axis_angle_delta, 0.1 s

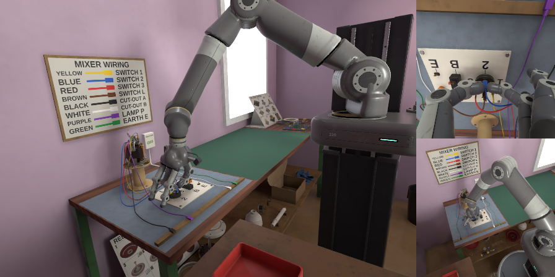R 372 -495 42, 1 -14 -99, 100 7 0, 3, tips 0 -14 158, 30 95 176, 0 12 160, -30 96 176. Base. Camera 865 135 424, -71 -66 -25, -67 74 -7

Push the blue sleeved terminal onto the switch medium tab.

position: -0.1 0.1 -1.4; rotation: 0.93 0.36 -0.07 0.4; gripper: 0.0; thumb: 0.0 1.6 -1.0; index: 0.0 0.0 0.0; middle: 0.0 -2.5 -1.6; ring: 0.0 0.0 0.0
base: 0.0 0.0 0.0
